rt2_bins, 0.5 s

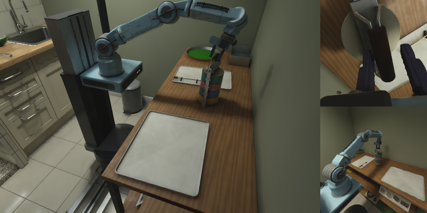R 697 42 272, -25 -14 -96, -94 27 21, 34. Camera 725 -915 659, -27 74 -61, 94 34 0

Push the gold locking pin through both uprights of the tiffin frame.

0 132 130 147 128 128 132 134
